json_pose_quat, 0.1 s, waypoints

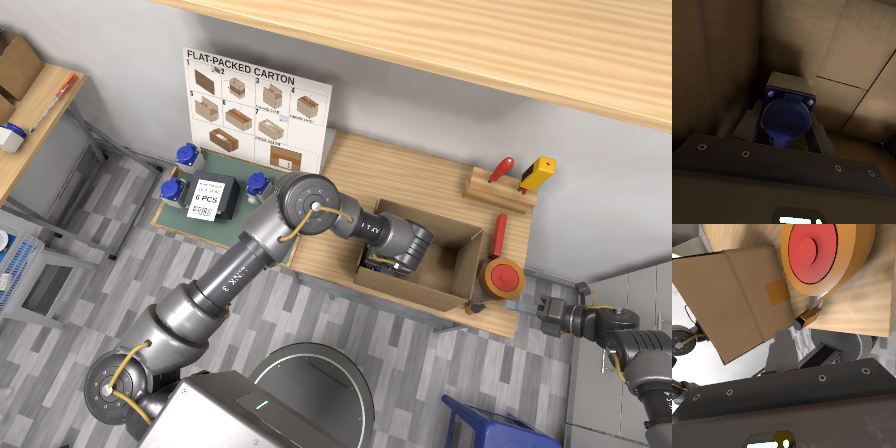R 575 -294 128, -9 76 -64, 7 -64 -77, 0. L 507 22 63, -9 9 -99, 23 -97 -10, 54. Base. Camera 256 17 1046, 29 17 -94, 51 -86 1
{"right": {"position": [0.575, -0.294, 0.128], "rotation": [0.423, -0.905, -0.049, 0.026], "gripper": 0.000}, "left": {"position": [0.507, 0.022, 0.063], "rotation": [0.048, -0.991, -0.116, 0.040], "gripper": 0.054}, "base": [0.000, 0.000, 0.000]}

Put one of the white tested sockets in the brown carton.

{"right": {"rotation": [0.423, -0.904, -0.048, 0.027]}, "left": {"position": [0.507, 0.024, 0.059], "rotation": [0.047, -0.991, -0.117, 0.039], "gripper": 0.069}}
